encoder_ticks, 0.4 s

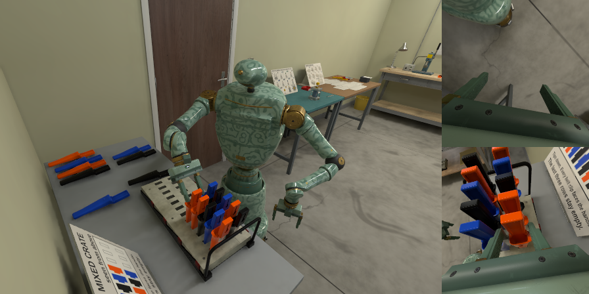R joints 86 9 -49 60 -138 92 -51, 695 -11 957, 28 54 -79, 89 -46 1, 52. L joints 9 55 -32 115 70 -94 68, 339 326 627, 0 0 -100, 0 100 0, 110. Torso joints 230. Base. Camera 1238 289 1515, -81 -31 -49, -39 92 6
3024,2156,1489,2733,477,3095,1462,52,2148,2670,1688,3359,2847,976,2819,110,230,0,0,2048

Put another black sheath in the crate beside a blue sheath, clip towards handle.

3030,2200,1477,2780,490,3126,1443,52,2148,2670,1688,3360,2847,975,2821,110,230,0,0,2048
